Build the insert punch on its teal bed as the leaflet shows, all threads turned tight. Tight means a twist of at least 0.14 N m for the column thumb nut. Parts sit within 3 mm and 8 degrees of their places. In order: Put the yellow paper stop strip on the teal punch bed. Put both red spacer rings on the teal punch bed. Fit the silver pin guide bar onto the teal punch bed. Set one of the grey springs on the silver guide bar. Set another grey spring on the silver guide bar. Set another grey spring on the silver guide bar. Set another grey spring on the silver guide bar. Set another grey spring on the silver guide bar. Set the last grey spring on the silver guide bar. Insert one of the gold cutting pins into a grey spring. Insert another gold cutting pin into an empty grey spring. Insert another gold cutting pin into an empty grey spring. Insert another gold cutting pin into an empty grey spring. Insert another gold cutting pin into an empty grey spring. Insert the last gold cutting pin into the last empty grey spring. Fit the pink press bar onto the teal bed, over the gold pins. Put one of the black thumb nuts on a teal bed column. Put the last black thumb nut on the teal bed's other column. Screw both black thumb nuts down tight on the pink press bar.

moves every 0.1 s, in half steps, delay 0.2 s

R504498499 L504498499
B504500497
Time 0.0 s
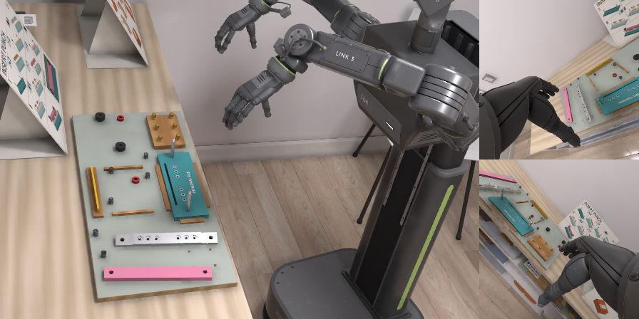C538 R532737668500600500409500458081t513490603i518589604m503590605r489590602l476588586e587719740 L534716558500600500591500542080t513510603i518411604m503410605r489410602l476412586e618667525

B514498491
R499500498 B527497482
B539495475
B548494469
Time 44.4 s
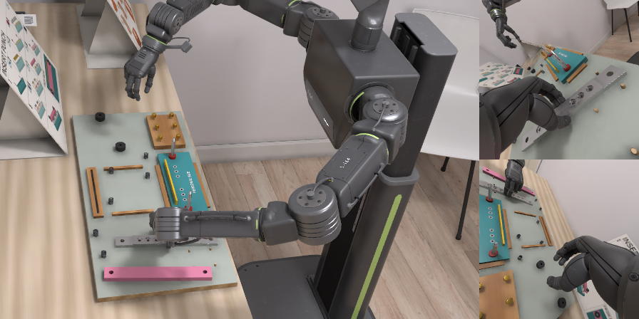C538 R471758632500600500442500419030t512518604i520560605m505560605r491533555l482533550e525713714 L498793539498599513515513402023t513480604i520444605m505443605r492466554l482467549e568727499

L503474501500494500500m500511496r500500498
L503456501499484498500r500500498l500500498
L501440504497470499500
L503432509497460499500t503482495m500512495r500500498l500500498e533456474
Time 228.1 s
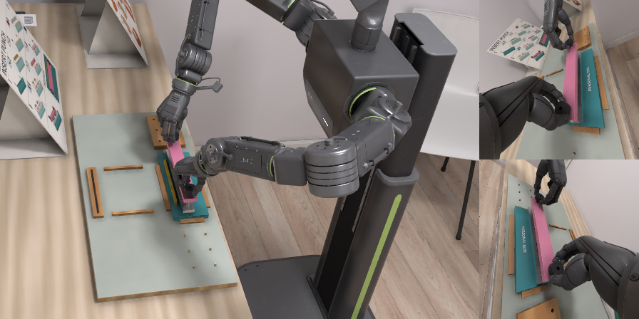C538 R495775613501600500449501414019t509523604i520554605m506555605r492535547l482535543e517691696 L508775563500600500571499429019t512477604i520444605m505446604r492466548l482466543e570697498

R498498501501618502500t507519494e467530446 L505498503502618499500e468574513
R500498500501632502500t507518495i498489497m500494498r500501500e461510410 L505498503504632499500
R500500500501638502500e464472373 L507498502504640499500
R500498500501642504500t505520494i499488496m500494498e476436341 L507500502504644499500
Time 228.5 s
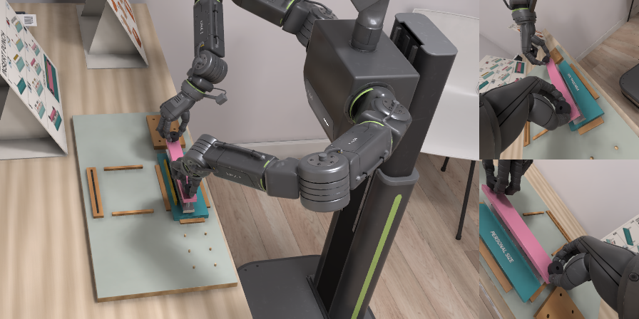C538 R495775613501600500411501454020t511523604i520555606m505555605r491535547l482535542e514699695 L508775563500600498524498403019t514477604i520444605m505446604r492466548l482466543e568705498

R503498501503642503500e494414325 L507500502504644499500t502477491m500509497r500499500l500499500e413504586
R503498501506622504500e507424344 L506498500502620499500e422482581
R501496502506580504500t506521493 L506498500501580497500
R501498502503542503500t507522493i497488496
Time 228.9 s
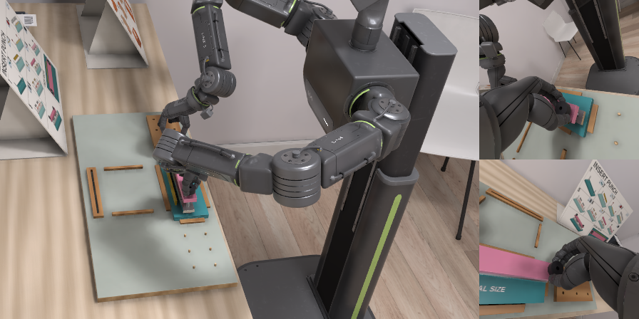C538 R495775613502600499404502527020t511522604i521554606m505554605r491536547l482535542e510692674 L508775563499600500450499413019t512477604i520445605m505446604r492465548l482465543e557711507

Rm500493497 Lt504476491r500499499
hold
hold
Rt506524492
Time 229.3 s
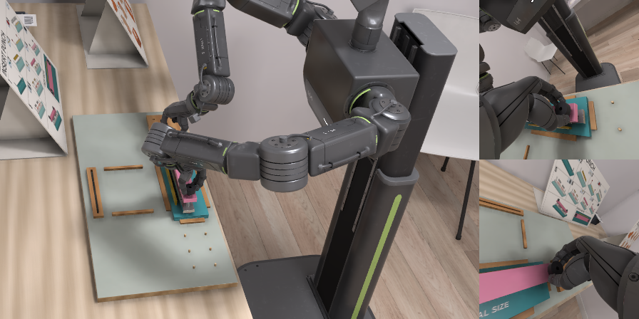C538 R495775613500600499414500550020t512522604i519554605m505554605r491536547l482535542e511686662 L508775563500600501430501428019t511478604i520446605m505446605r492465547l482465543e551709513

R500498500503504501500t503512497i499493498m500497499e503496489 L504500501498504501500t502487496i499507498m500504498e494492508
R502498499503512501500t499500500i501500500m500500501e504492480 L504500501498512501500t501500500i500501500m500501500e489484516
R502500499502518499500t500499500i500501500m500501500e506490473 L504500501498518501500t500501500i500499500m500499500e483474525
R502500499502522499500t500499500i500502500m500502500 L504500499498522501500t500501500i500498500m500498500e481466532
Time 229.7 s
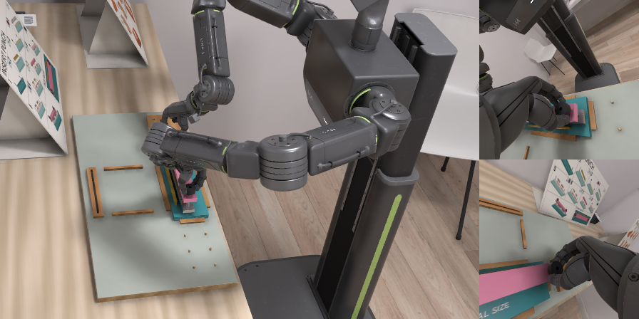C538 R495775613500600499414500552020t512522605i519555606m505554605r491536547l482535542e511686661 L508775563500600501429500429020t511478604i520446605m505446604r492464547l482465543e550709514

R502500499502522499500t501498500i499502500m500502499e507490470 L503500497498522501500t500501500i500497500m500497500e481468532
R502500499500516500500t501497500i499503500m500503500e508488472 L501500497500516500500t500502500i500497500m500497500
R502498499500488500500t501494500i500506500m500506500r500499503l500499503 L501498497500488500500t500505500i500494500m500493500r500501503l500501502e499484504
R502498499500440500500t501496500 L502498499500440500500t501503500
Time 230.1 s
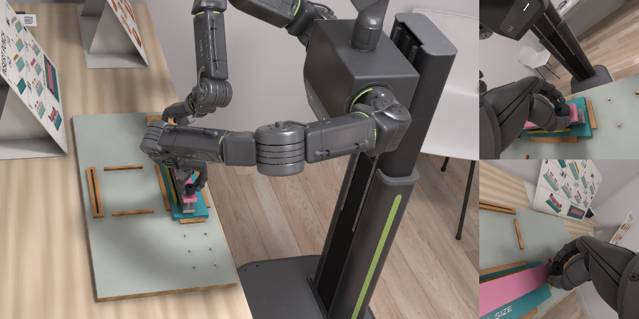C538 R495775613500600500421500561025t511519605i519557606m505557605r491536547l482535542e512684657 L508775563499600500422500438025t511481604i520443605m505443605r492464547l482465543e548704517

R503498501500398500500t501498500r500498506l501498505e508476556 L502498499500398500500m500496500r500502504l501502504e554512429
R504498501500370500500l500499502e500502606 L503498501500370500500r500501504l500500503e576528407
R506498500500360500500t500501500r500500503e493542650 L503498501502360499500l500500503
R504498501500356500500r500500502l500500501e495582681 L501496502502356499500r500500503l500500502e585504421
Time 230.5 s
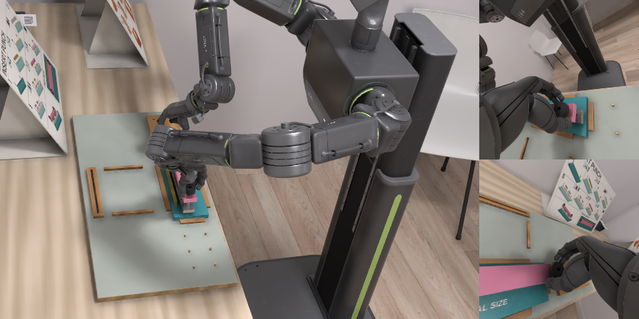C538 R494775613500600500406500533035t513515605i519563606m505562605r492534551l482533546e514681659 L508775563499600500445499417034t512484604i520438605m505438605r492466550l482467546e551702514

R501498504498358501500r500500502e509598683 L499496503503358501500r500500503
R500498506499364503500e522596661 L499496504503362501500r500500502e556454466
R498498507497376503500l500500501e528576621 L502496506503374503500l500500501
R497498505497398503500r500500501l500500501e525550580 L502494506505398503500r500500501e500388538
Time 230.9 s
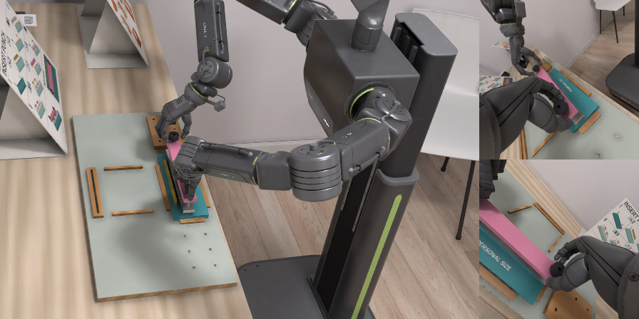C538 R495775612502600501409502458034t513516605i519563606m505562605r492534554l482533548e513689683 L508776562500600498519498402034t512484604i520438605m505438605r492466554l482467549e564702502

R499498503497420503500l500500501 L506494504505422503500e487396551
R499498503496436501500l501500501 L507494502506438500500l501501501e496450525
R500498500498444501500 L507496502504446499500
R499496498498446501500l501500501 L504498501502446499500
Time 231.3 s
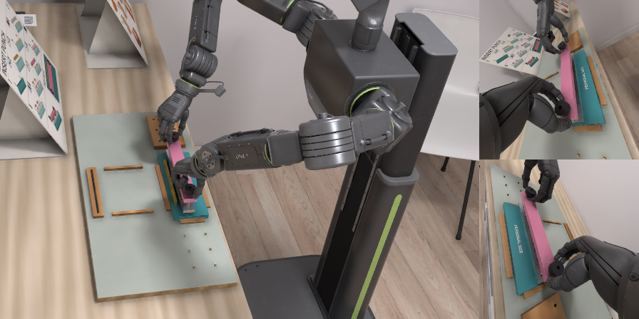C538 R495775613500600501445501417034t513516605i519563606m505562605r492534555l482533549e516698699 L508775563500600498568499426034t512484604i520438605m505438605r492466556l482467549e566688505

R499498498498440501500l500500501e499488490 L500498500501438502500
R499498498498430501500e495542510 L497498499501428504500
R500498500498422501500 L496496499501420504500
R503498501498408501500 L498496501501406502500
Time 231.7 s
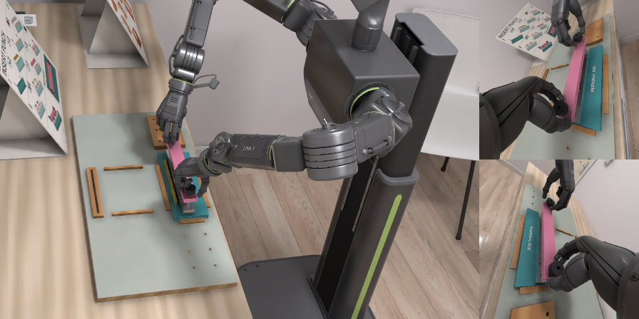C538 R495775613500600501473501404034t513516605i519563606m505562605r492534556l482533550e517694698 L509775563501600500587499450034t512484604i520438605m505438605r492466556l482467550e568691502

R503498503497390499500 L498496501501388502500
R504498501497372499500 L500498500501372502500e428518556
R506496498497360497500e463552426 L501498502501362502500e408478592
R505496496497354497500e459530402 L503498501498358501500e402436628
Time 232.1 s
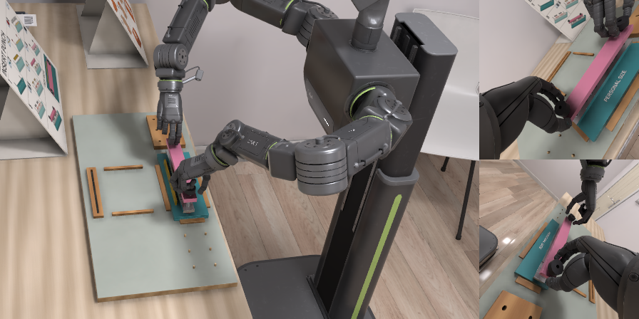C538 R494775613499600502523502403034t513516605i519563606m505562605r492534556l482533550e515705699 L508775563501600500600499500034t512484604i520438605m505438605r492466556l482467550e566699501

R506496498497354497500e461506382 L503498501498356501500e408414653
R504496499497374499500e469486388 L504496499496374501500e430418644
R504496499500416500500 L504494499496414501500
R502496499500456500500
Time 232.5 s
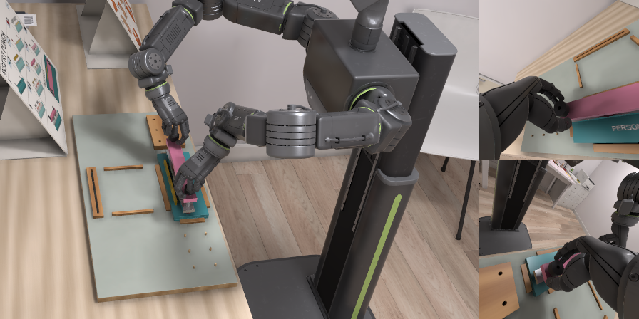C538 R495775613500600500584500446034t513516605i519563606m505562605r492534556l482533550e509712687 L508776563501600502573498569034t512484604i520438605m505438605r492466556l482467550e551693517

hold
hold
hold
hold
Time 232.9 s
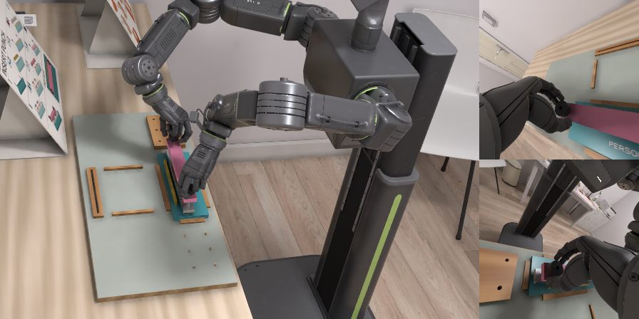C538 R495775613500600500596499471034t513516605i519563606m505562605r492534556l482533550e507709678 L508775563500600501551500586034t512484604i520438605m505438605r492466556l482467550e546686528

R503498501501492502500t500505500i500494500m500496501e499486484 L502498499500492500500t500495500i500505500m500504500e496494514
R504498501501484502500e497472473 L502498499500484500500m500509500e494490521
R504498499501478502500t500505500i500494500m500495500e498462463 L501498497500480500500i500505500m500504500
R502498499500478500500t500505500i500495500m500494500e497466461 L499498498500478500500t500496500i500505500m500504500e494490525
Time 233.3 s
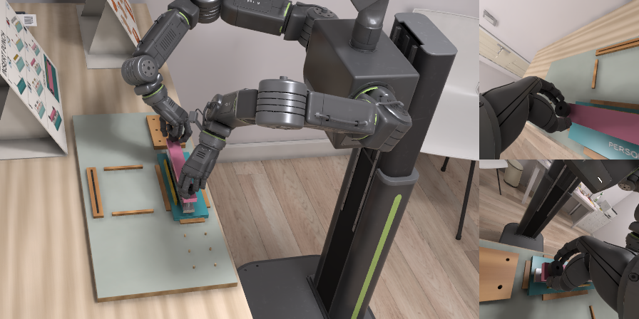C538 R495775613500600500596500473030t513518605i520560606m505561605r492534556l482533550e507709677 L508775563500600500549500587030t512482604i520440605m505439605r492466556l482467550e546686529

R502498499500482500500t500502499i500498499m500498499 L499498498500482500500t501497500i500502500m500501500
R502498499500488500500t500509497i500495498m500496498r500500498l500500499e500480475 L501498497500486500500t502488497i499505498m500505498r500500498l500499498e496486525
R503498501500498500500t500515495i499493497m500495497l500500498 L501498497500496500500t503478493i499509497m500509496l500500498
R502498499501512502500t501518495i499492498m500493498r500500497l501500498 L502498499498514501500t503475492i499510497m500510496r500500497
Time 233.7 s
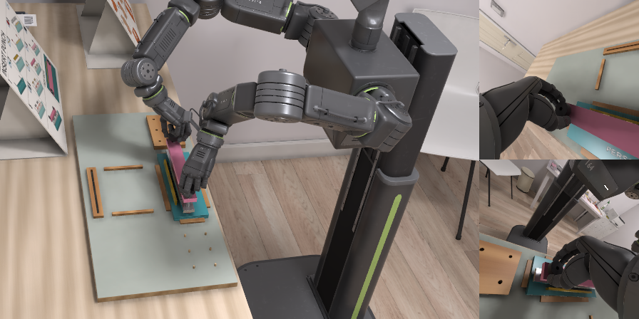C538 R495775613500600500599500484023t513521605i520556606m505556605r492534556l482533550e507704672 L508775563500600500539500592023t512480605i520444605m505444605r492466556l482467550e545684533

R504498499501550502500i499492498m500494498l501500498 L501498497498552501500t503475491i499511497m500511496l501500498
R503498497501590502500m500493498r500500498l501501498e512514578 L499498498500592500500r500500498e530480458
R503498497500622500500t501517495i499491498m500492497r500500498e520530611 L502498499500622500500r500500498l501500498e545500415
R501498497499636498500r500500498l500500498 L503498501500636500500r500500498l500500498e562538371
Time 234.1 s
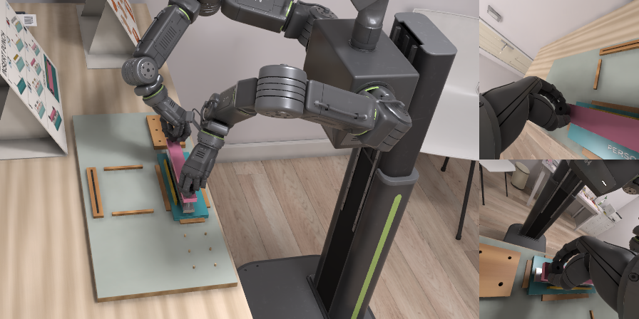C538 R495775613499600500596501472020t513523604i520555605m505556605r492534553l483533548e507702672 L508775563500600500550500587020t512479604i520446605m505446604r492466553l483467548e546682534

R499498498497640499500t501519494r500500498l500500498 L503498501501642502500r500500498e580578342
R499498498498640501500t502521493i498490497m499491497r500500498e538480588 L502498499501642502500e593598342
R499498498498634501500t503523491i498489496m499490496r500500498l500500498e535466566 L502498499501634504500r500500498l500500498e593598368
R499498498496626501500t502524491r500501498 L502498499501626504500e585584400
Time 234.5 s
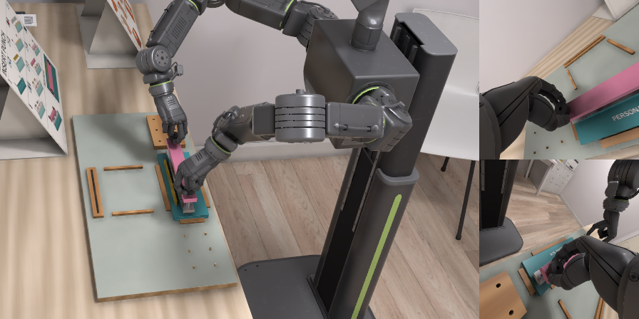C538 R495775613499600502554502416020t513523604i520554605m506555605r492534550l482534545e511703689 L508775563502600500595498532019t512478604i520446605m506446605r492467551l482467545e554685518

R499498496496610501500l500501498e520396477 L502500499501610504500e563554437
R499498498496590501500e514388449 L502500499501590504500t503477492r500499499l500499499
R502498499496570499500e509428463 L500498500503574501500
R502498499497560499500r500501499 L500498500503562501500
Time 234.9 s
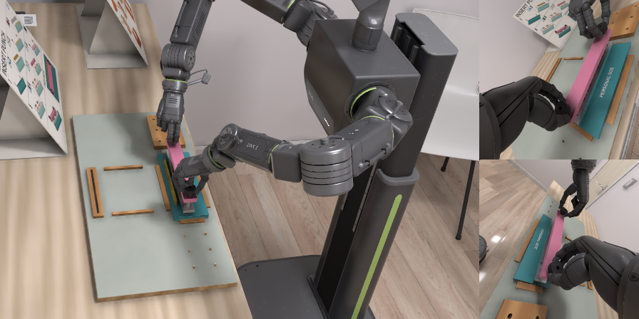C538 R495775613499600502489502401019t514522604i520554605m505554604r492535548l482534543e516694696 L508775563501600499594499466019t512477604i520446605m506445605r492467549l482467544e567698500

R502498499497556499500 L501498502500558500500e495474510
R498498501499564503500 L501500502501562502500t501480493i498509497m499510496r499499499l500499500
R498498501501574504500 L500500500501572502500t501483495i498508498m499509497
R496498501501584504500 L500500500501582502500t501484495i499507498m499508497
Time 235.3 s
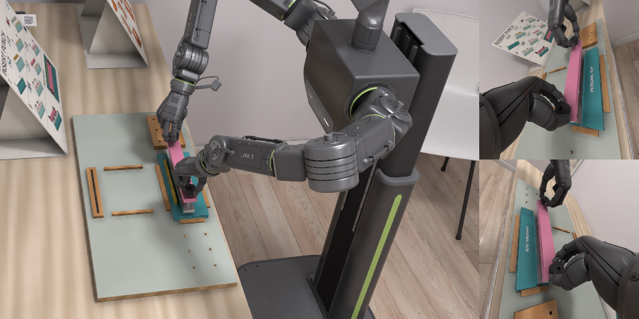C538 R495775613501600500457501410019t511523604i520553605m505555604r492535547l482535543e517688694 L508775563501600500577499436019t513478604i520446605m506445605r492466548l482466543e569695499

R496498499501598504500 L502498499501596502500t501480493i499509497m500509496r500499499
R496498501499614503500t506523492m500489496r499501499 L504500501502614499500t500477492i499511496m500510496
R496498501499630503500e464518417 L505500503502630499500t500476492i498512496r500499499e452572527
R498498501501638502500e464480379 L505498503502640499500t500477492m500511496
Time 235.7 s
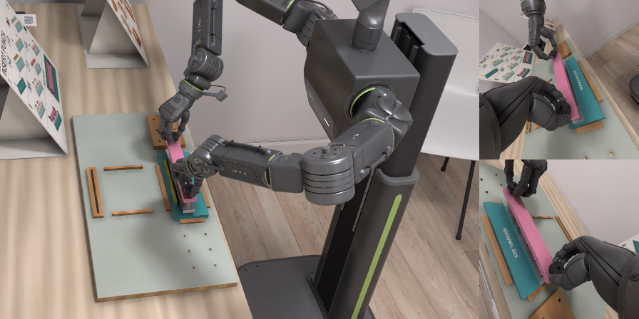C538 R495775613501600501422501438019t511523604i520554605m505556605r492536547l482535543e515697696 L508775563500600499542499409020t514478604i520445605m505446604r491465547l482465543e569701498

R499498503501642504500e475438344 L505498503504644499500
R501498502503642503500e493414321 L507500502502644499500e412506584
R501498502504624505500e508418341 L504498501501624497500e420484582
R501496502504584505500 L504498501499584498500
